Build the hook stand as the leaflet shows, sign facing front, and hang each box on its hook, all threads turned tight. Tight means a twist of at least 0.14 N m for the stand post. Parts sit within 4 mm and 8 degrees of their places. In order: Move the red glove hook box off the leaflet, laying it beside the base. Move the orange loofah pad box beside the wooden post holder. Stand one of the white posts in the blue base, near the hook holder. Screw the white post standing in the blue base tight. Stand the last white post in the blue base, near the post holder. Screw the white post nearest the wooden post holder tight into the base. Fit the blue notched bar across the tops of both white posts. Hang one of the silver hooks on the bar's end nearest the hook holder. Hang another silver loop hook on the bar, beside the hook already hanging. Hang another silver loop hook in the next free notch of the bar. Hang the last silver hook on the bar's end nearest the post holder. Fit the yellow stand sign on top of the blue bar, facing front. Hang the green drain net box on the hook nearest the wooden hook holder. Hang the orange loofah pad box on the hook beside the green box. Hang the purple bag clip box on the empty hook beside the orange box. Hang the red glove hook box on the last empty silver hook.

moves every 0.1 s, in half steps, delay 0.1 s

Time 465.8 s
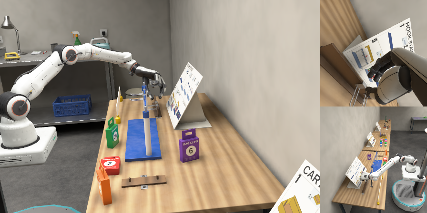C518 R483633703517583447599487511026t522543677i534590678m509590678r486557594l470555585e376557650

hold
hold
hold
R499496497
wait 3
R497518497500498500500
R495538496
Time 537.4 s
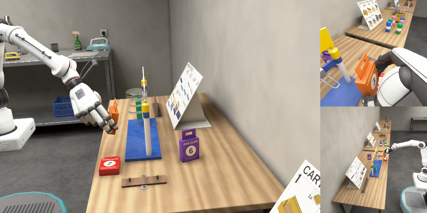C518 R443615558547586520524509403071t521519676i534611678m509612678r485560580l469559572e312520618

R493518614496508501500
R493520614496510501500
R495522614496510501500
R496524617496508499500
R499526616498508499500
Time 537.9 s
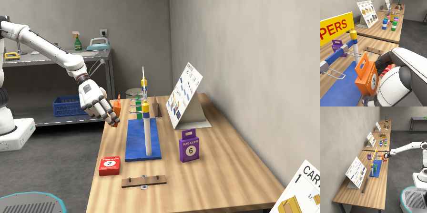C518 R441620585549587511515504401071t521519676i534611678m509612678r485560580l469559572e310518625

R500526612497508501500
R505524590
R508522570501502503500
R507516547
R504510531
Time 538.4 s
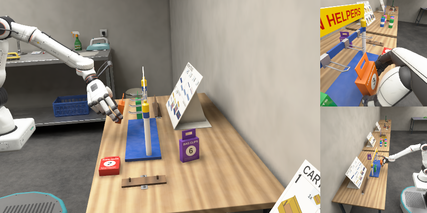C518 R442626611549587504508500400071t521519676i534611678m509612678r485560580l469559572e314519632

hold
R499500504
hold
hold
hold
hold
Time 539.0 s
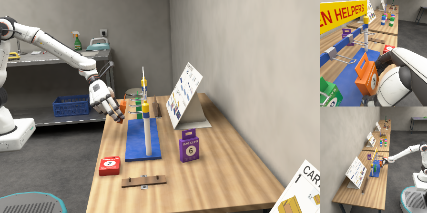C518 R443627615549587505509501400071t521519676i534611678m509612678r485560580l469559572e316520634

R499498497t502510499m499495499r500501499
R497498495
hold
hold
hold
R507502498498500499500
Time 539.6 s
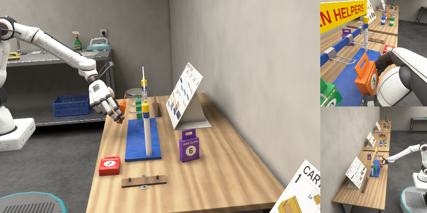C518 R442627614549587505509501400071t522519676i534611678m509611678r486561579l469559572e316520633

R516504495497502501500
R522504497
R523500499
R523502499
R522504499t500511500i499495500
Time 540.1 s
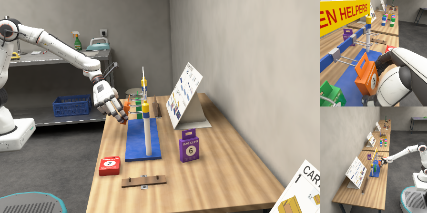C518 R448629614548588504508500400071t522519676i534611678m509611678r486561579l469559572e321523634

R521504501
R521502501
R520502503
R521500501
R520500503
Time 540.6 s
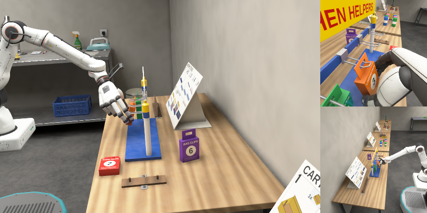C518 R455630615548588504508500400071t522519677i533611678m509611678r486561579l469559572e327525634

R516500501t499510499
R510502501
R504502499
R501502498
hold
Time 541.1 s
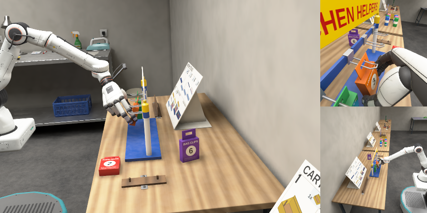C518 R458631615548587504508500400071t521519677i533611678m509611678r486561579l469559572e329527635

hold
Rt500508499i500496500m500497500
Rt500503500i500499500m500499500
Rt500499500i500501500m500501500
Rt500499500i500501500m500501500
Rt500498500i500502500m500502500
Rt500498500i500503500m500502500
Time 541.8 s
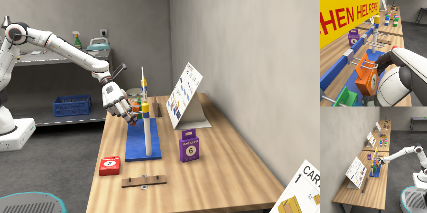C518 R458631615548587504508500400074t521517677i534613678m509613678r486561579l469559572e329527635

Rt500495500i500507500m500506500r500499502l500499502
Rt500496500i500505500
Rt500498500r500497509l501497507
Rr500498506l501498505
R496494501r500496506l501498508
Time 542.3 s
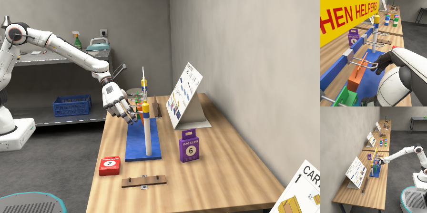C518 R458631615548587504508500400085t521513677i534619678m509619678r486559583l469558575e329527635

R477478499r500498505
R457462496l501499505
R444462498501494498500r500500503
R438478502503488499500r500501502
R426494507504480499500r500501502
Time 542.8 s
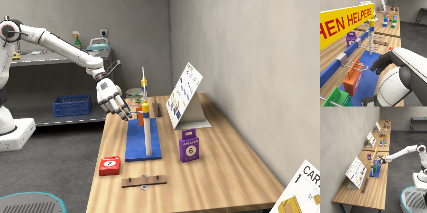C518 R449625615549587506511500401084t521513677i534619678m509619678r486556592l470555584e317521633

R412502510505470497500r500501502
R407504513505466497500
R410506516504468499500
R423504516504472499500
R439504513504478499500
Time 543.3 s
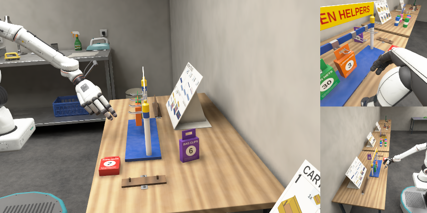C518 R426625619547585522537503407084t521513677i534619678m509619678r486557594l470555584e291514630

R466502506502488501500
hold
R500500500
hold
hold
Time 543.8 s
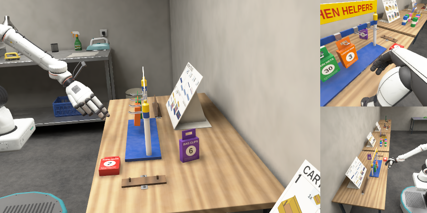C518 R419626620546585527544505411084t521513677i534619678m509619678r486557594l470555584e286514630

hold
B500499500
B501496500
B503489500
B506481500
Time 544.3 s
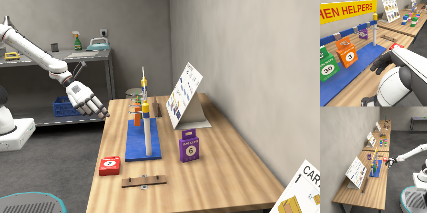C518 R420626619546585527544504410084t521513677i534619678m509619678r486557594l470555584e287514628

B508474500
B510467500
B511460501
B513455501
B514450500
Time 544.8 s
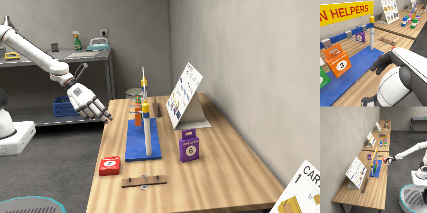C518 R427626603546585527544504411084t521513677i534619678m509619678r486557594l470555584e294514610

B516445500
B517441500
B519437500
B519434500
B520432501
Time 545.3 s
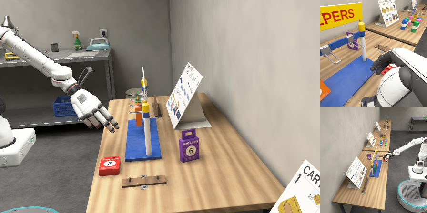C518 R438626576546585527544505411084t521513677i534619678m509619678r486557594l470555584e305514586

B520431501
B520430500
B519432500
B520433500
B519435500
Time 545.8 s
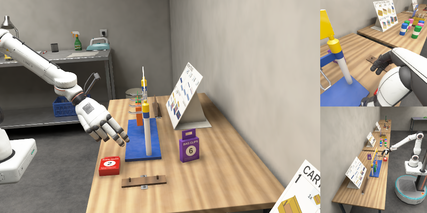C518 R454626537545585527545505411084t521513677i534619678m509619678r486557594l470555584e322514543

B518437501
B517441501
B516445500
B514451500
B513456500
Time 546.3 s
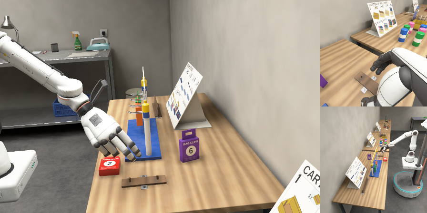C518 R466626509545585527545505411084t521513677i534619678m509619678r486557594l470555584e333514518

B511463500
B509469500
B507476500
B505482500
B503490500
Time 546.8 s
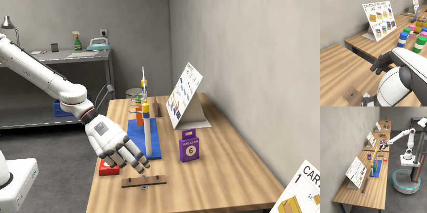C518 R474626490545585527545505411084t521513677i534619678m509619678r486557594l470555584e341514500

hold
hold
hold
hold
R523480514500494500500t500498500i500503500m500502500
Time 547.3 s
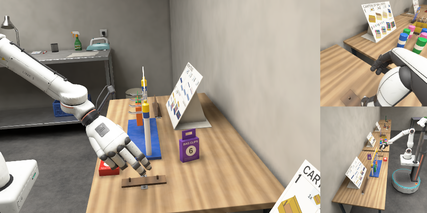C518 R475626488545585527545505411084t521513677i534619678m509619678r486557594l470555584e342514497

R547462531499486502500t500494500i500506500m500506500
R561458538499478504500
R564462536500474506500
R563466532500472506500
R556474527500472506500
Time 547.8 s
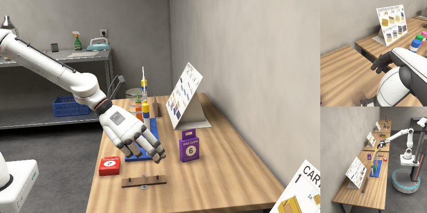C518 R488617497536587534559507420096t521508677i534624678m509625678r486557594l470555584e351515497

R552478526503472505500
R551482524503472503500
R550486521504470501500
R549492523506470502500
R549494523508470501500
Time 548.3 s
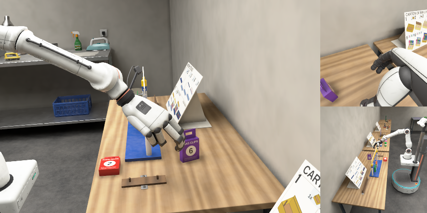C518 R502613506521587544578512439096t521508677i534625678m509625678r486557594l470555584e364518496

R549498523509468499500
R550502526511466498500
R548506527512466496500
R546510526513466492500
R542516525515466492500
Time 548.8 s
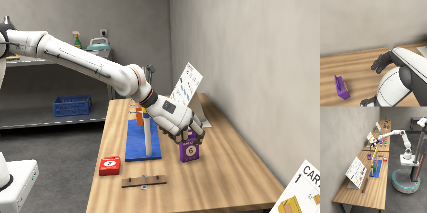C518 R515614514505583555593515468096t521508677i534625678m509625678r486557594l470555584e382525493

R538522524515466492500
R537526527514466490500
R531530527514468490500
R527534526514468490500
R525538527513468492500
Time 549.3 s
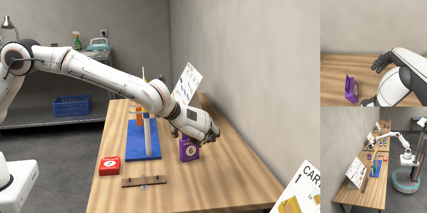C518 R523619522492577564599511499096t521508677i534625678m509625678r486557594l470555584e397536489

R521540530513466492500
R515542530511466493500
R511542529511468493500
R503538528508472494500
R497532527507478498500
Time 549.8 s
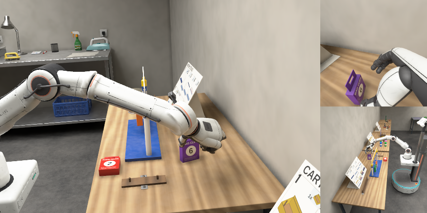C518 R528629530476571566595503531096t521508677i534625678m509625678r486557594l470555584e414556487

R492524523504488499500
R492518516
R496506507
hold
hold
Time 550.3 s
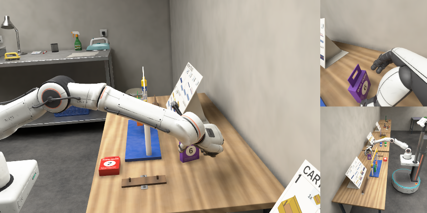C518 R527635536470570565591500541096t521508677i534625678m509625678r486557594l470555584e419564487

hold
R489518513502502501500
R483538526504500499500
R480546533504500499500
R485536533
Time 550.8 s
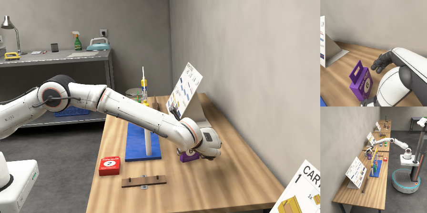C518 R525641539470568567591499541096t521508677i534625678m509625678r486557594l470555584e418564488

R486528529
R489520520
R493508508
R497500503
hold
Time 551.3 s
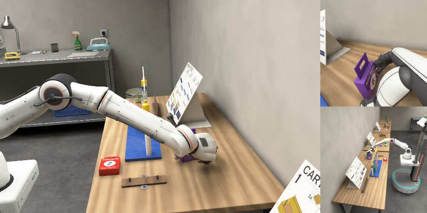C518 R522647545471568567591499541096t521508677i534625678m509625678r486557594l470555584e418563491

hold
hold
hold
R497498501
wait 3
Rt501504500i500496500m500495500
hold
Rm500495500
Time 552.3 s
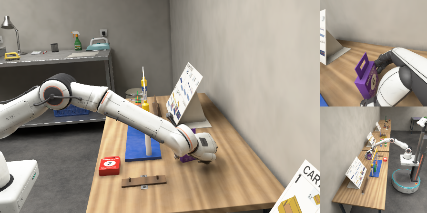C518 R522647545471568567591499541092t521509677i534623678m509623678r486557594l470555584e418563491

Rt500504500i500496500m500495500
Ri500496500m500495500
Rt500503500i500496500m500495500
Rt500503500i500495500m500495500
Rt500504500i500495500m500495500
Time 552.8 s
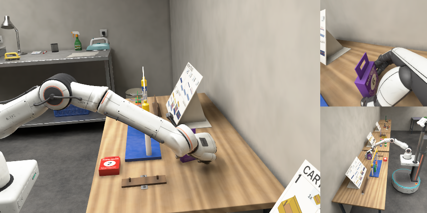C518 R522647545471568567591499541081t522514677i534617678m509615678r486557594l470555584e418563491

Ri500495500m500495500
Rt500504500i500495500m500495500
Rt500499500i500495500m500500499
Ri500494500m500501500
Rt500504499i500499499m500498499
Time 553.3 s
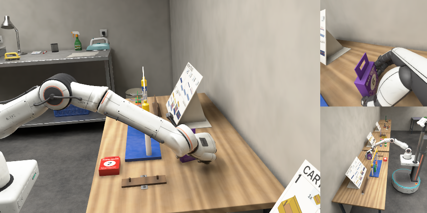C518 R522647545471568567591499541074t522515677i534610678m509611678r486557594l470555584e418563491

Rt500510499i500498499m500495499r500501497l500501498
Rt500514499i499497499m500494499r500500496l501501496
Rt501511500r500500496
R496482499500504500500t501511500i499494500m500494500r500500496l501501496
R494452498499510502500m500493499r500500496l501501497
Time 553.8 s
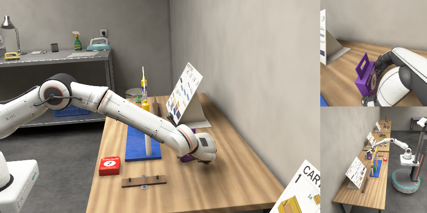C518 R522647545471568567592499540071t521518677i533610678m509610678r486557590l470556581e418562491

R487426496497518503500r500500496l501501497
R476418490494526504500r500501496l500501497
R463420483494530506500
R452422480493534508500m500495499r499501496l500501497
R444428477492534510500
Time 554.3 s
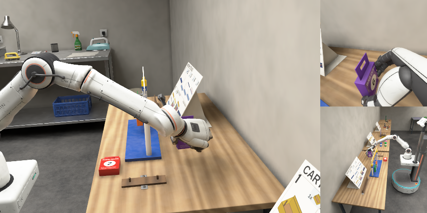C518 R517628542483569570598505519071t522517677i533610678m509609678r486558584l470558576e400538493

R438434477490534511500r499501497l500501497
R436444476489532513500
R431444479489532513500r500502498l500501498
R427448479489530513500
R425454483489530513500
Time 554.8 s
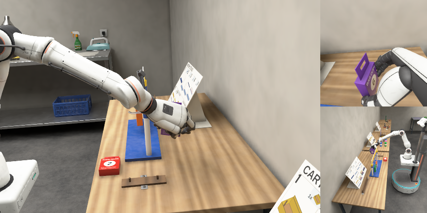C518 R501612536499574567598515485071t522517677i533610678m509609678r486559580l469559572e371520496

R424458487489530513500r500502499
R422462493487528513500
R427470498488526511500
R429476505489526509500
R428480514489524509500
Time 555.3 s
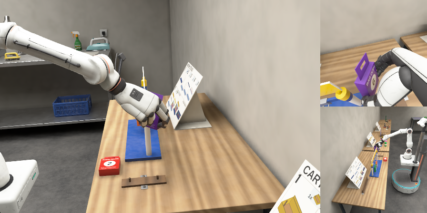C518 R483604533509580560589521459071t522517677i533610678m509609678r486561579l469559572e348515498

R430486521489524507500
R433492528490524505500
R437498536490524503500
R438504545489526502500
R438510553489526501500
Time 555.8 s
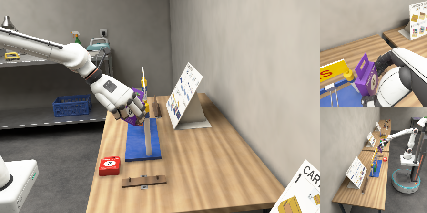C518 R463602539521586547573519434071t522517677i533610678m509609678r486561579l469559572e328515493

R442516560490528499500
R441522573491532497500
R445530583491534495500
R449536588493534496500
R459540590494534494500
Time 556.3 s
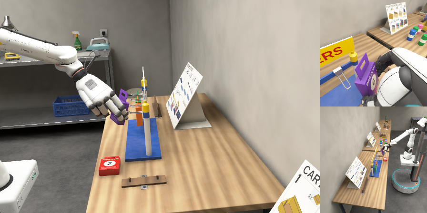C518 R449606553535588532553509416071t522517677i533610678m509609678r486561579l469559572e334514492

R468546595494534494500
R478550596495532496500
R489552594497530497500
R498550588497528497500
R502546575498524499500
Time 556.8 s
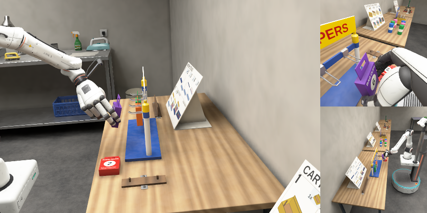C518 R442618577548587513524501403071t522517677i533610678m509609678r486561579l469559572e352518520

R504536556499518502500
R505524535500510500500
R504512520502504501500
R501504509502502501500
hold
